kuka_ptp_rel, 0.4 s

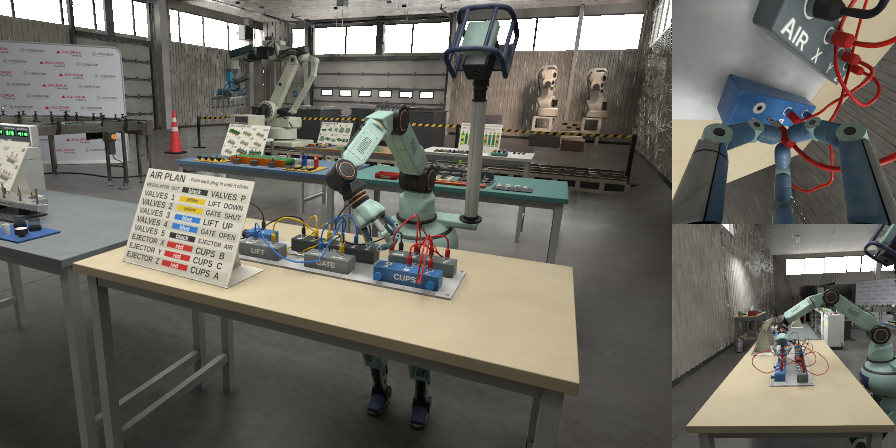R joints 7 36 77 45 71 -117, 566 93 104, 0 65 -76, 0 76 65, 11, tips 0 -12 132, 13 6 133, -14 6 133. Torso joints 218. Base. Camera 1827 477 510, -88 -39 -25, -41 91 3

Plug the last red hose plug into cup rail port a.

PTP_REL {A1 -0.01, A2 0.61, A3 0.38, A4 0.25, A5 -0.71, A6 -0.74}
GRIP(0.0)
